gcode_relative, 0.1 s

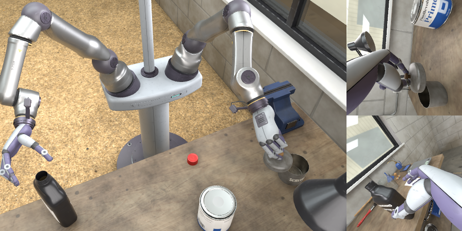R 524 -541 1046, 87 39 -31, 41 -91 0, 96, tips 16 -5 137, 28 107 138, 6 108 138, -17 108 134. L 739 194 1050, 47 53 -71, -83 52 -17, 0, tips 17 -38 137, 24 -68 138, 5 -32 79, -11 -27 70. Camera 1166 -329 1881, -62 24 -75, 35 94 0

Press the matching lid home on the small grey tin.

T1 G91 G1 X0.0 Y0.0 Z0.0 A0.0 B0.0 C0.0 S95.9
T2 G91 G1 X3.9 Y20.3 Z-4.6 A0.4 B-0.1 C2.0 S0.6
T2 M100 (index) 0.0 0.1 -0.9
